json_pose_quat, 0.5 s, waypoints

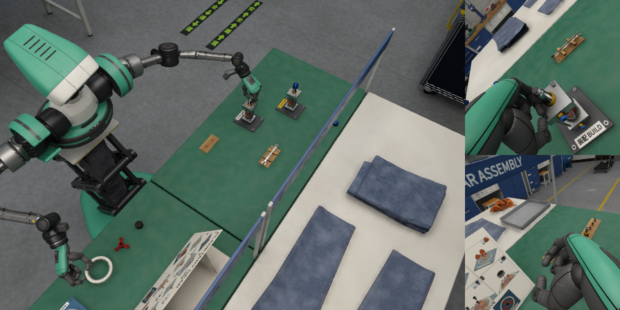R 533 -441 272, 69 27 -67, 35 -94 -1, 6, tips 17 32 106, 18 62 108, 7 43 74, -9 40 66, -22 39 59. L 483 641 127, 0 1 -100, -99 13 0, 0, tips 17 -36 106, 19 -54 108, 6 -45 63, -10 -43 56, -22 -42 51. Base. Camera 1123 -467 1574, -30 45 -84, 82 57 2
{"right": {"position": [0.533, -0.441, 0.272], "rotation": [0.078, -0.900, -0.160, -0.398], "gripper": 0.006, "thumb": [0.017, 0.032, 0.106], "index": [0.018, 0.062, 0.108], "middle": [0.007, 0.043, 0.074], "ring": [-0.009, 0.040, 0.066], "little": [-0.022, 0.039, 0.059]}, "left": {"position": [0.483, 0.641, 0.127], "rotation": [0.002, -0.659, 0.752, 0.002], "gripper": 0.000, "thumb": [0.017, -0.036, 0.106], "index": [0.019, -0.054, 0.108], "middle": [0.006, -0.045, 0.063], "ring": [-0.010, -0.043, 0.056], "little": [-0.022, -0.042, 0.051]}, "base": [0.000, 0.000, 0.000]}

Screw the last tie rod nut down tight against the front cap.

{"right": {"position": [0.532, -0.442, 0.272], "rotation": [0.078, -0.900, -0.159, -0.399], "index": [0.018, 0.063, 0.108], "middle": [0.007, 0.044, 0.074], "ring": [-0.010, 0.040, 0.065], "little": [-0.021, 0.039, 0.058]}, "left": {"position": [0.479, 0.638, 0.135], "rotation": [-0.003, -0.855, 0.519, 0.001], "gripper": 0.005, "thumb": [0.017, -0.031, 0.107], "index": [0.019, -0.060, 0.108], "middle": [0.006, -0.044, 0.064], "little": [-0.021, -0.041, 0.051]}}
